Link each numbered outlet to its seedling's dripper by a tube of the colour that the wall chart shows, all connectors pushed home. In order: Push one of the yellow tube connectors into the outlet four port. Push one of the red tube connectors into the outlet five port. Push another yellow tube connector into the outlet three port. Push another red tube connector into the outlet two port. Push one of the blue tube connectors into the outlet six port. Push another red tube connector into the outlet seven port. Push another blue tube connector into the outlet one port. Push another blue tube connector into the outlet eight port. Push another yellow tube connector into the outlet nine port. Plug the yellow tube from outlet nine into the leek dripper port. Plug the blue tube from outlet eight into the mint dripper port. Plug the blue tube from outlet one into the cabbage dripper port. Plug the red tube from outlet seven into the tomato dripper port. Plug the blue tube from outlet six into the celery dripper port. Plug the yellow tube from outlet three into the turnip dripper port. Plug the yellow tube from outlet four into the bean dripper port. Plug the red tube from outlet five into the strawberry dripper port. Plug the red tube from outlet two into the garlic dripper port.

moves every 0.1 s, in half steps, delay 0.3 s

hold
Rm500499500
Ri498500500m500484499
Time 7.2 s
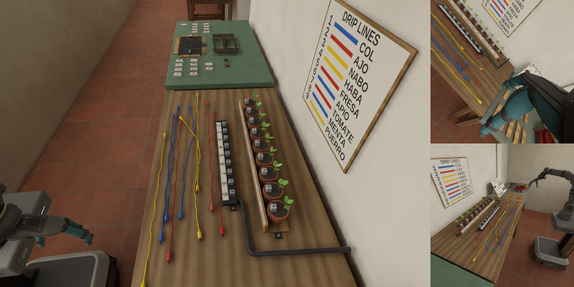C545 R419632306500600500599500512081t513490603i518589604m503590605e323595333

Ri496500500m500463488
Ri496500500m501453468
Ri497500500m502465463
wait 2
Rm500499494
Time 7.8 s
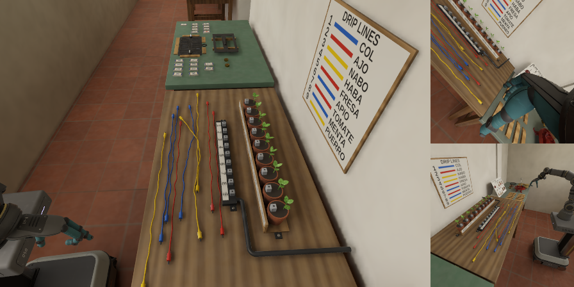C545 R419632306500600500599500512062t513490603i514589604m504540577e323595333

Rm500500496
R502496499
R502486499e500486500
R500470500e500468500
R500452500e500452500
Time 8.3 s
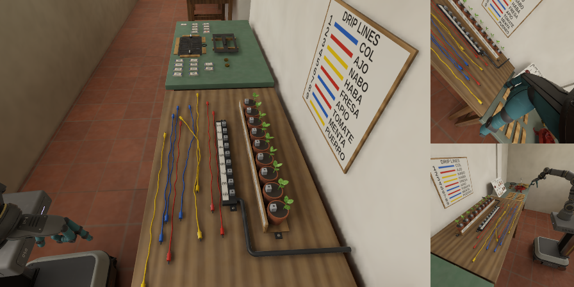C545 R419632306500600500599500512061t513489603i513589604m505536563e323595333

R500438500e500446500
R502434499e502446499
R502438499e502446499
R502444499e502446499
R502448499e500446500
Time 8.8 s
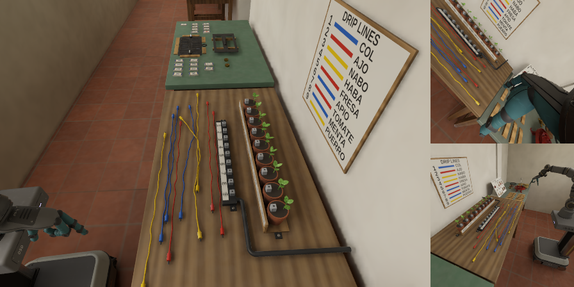C545 R419621306500600500599500512061t513489603i513589604m505536563e324587333

R500446500e500446500
R500446500e500446500
R500446500e500446500
R502446499e500446500
R502450499e500446500
